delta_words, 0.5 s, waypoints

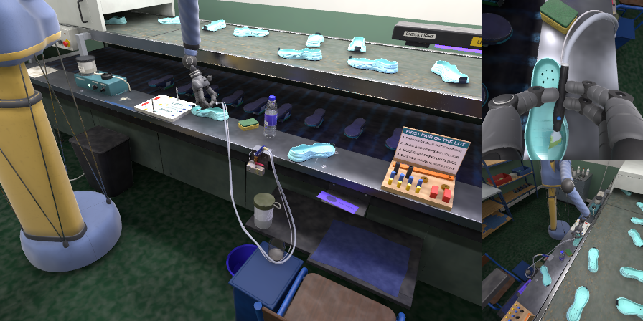R -161 739 1659, 42 86 -29, -51 -4 -86, 6, tips 0 -17 158, 15 13 159, -15 12 159. Base. Camera 1562, 0 55 83, 100 -1 0

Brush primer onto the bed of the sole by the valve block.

R right 14 down 8 away 3 tipnear 1 ccw 1 close 6t500516489i500485491m500486493 B500500500
